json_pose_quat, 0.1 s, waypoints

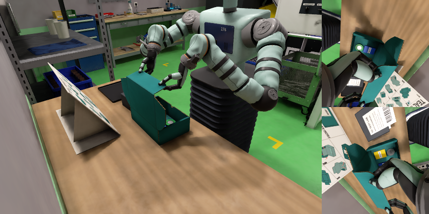R 534 -29 1041, 89 41 -22, -24 0 -97, 0, tips 12 33 103, 16 42 105, 4 43 104. L 535 134 1040, 89 -40 -23, 25 0 97, 0, tips 12 -32 103, 15 -42 103, 1 -42 105. Base. Camera 903 699 1355, -46 -72 -52, -83 56 -4
{"right": {"position": [0.534, -0.029, 1.041], "rotation": [0.542, -0.635, 0.456, -0.308], "gripper": 0.000, "thumb": [0.012, 0.033, 0.103], "index": [0.016, 0.042, 0.105], "middle": [0.004, 0.043, 0.104]}, "left": {"position": [0.535, 0.134, 1.040], "rotation": [0.539, 0.637, 0.456, 0.310], "gripper": 0.000, "thumb": [0.012, -0.032, 0.103], "index": [0.015, -0.042, 0.103], "middle": [0.001, -0.042, 0.105]}, "base": [0.000, 0.000, 0.000]}

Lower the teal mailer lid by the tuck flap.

{"right": {"position": [0.535, -0.029, 1.022], "rotation": [0.571, -0.613, 0.416, -0.353], "thumb": [0.014, 0.052, 0.095], "index": [0.017, 0.029, 0.098], "middle": [0.004, 0.037, 0.100]}, "left": {"position": [0.536, 0.133, 1.018], "rotation": [0.567, 0.616, 0.418, 0.352], "thumb": [0.015, -0.053, 0.094], "index": [0.017, -0.031, 0.098], "middle": [0.004, -0.034, 0.100]}}
